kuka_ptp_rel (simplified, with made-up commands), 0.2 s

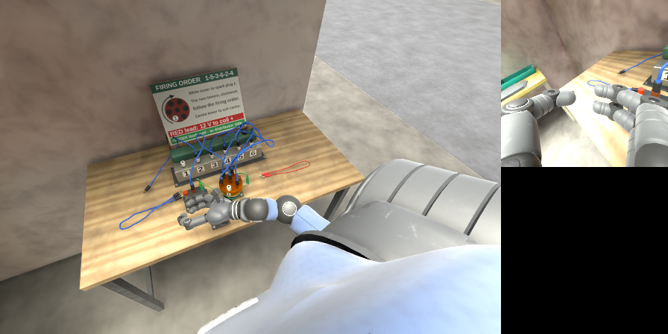R joints -23 23 0 131 -39 -17 142, 554 -111 204, 69 66 -28, 54 -74 -40, 26, tips 0 -25 158, 15 24 160, -15 24 160. Torso joints 937. Base. Head -38 50. Camera 112 -55 899, 51 -40 -77, -62 -78 0

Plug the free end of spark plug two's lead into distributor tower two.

PTP_REL {A1 4.21, A2 -2.84, A3 -4.72, A4 0.49, A5 0.41, A6 -9.67, A7 -1.54}
GRIP(26.3)
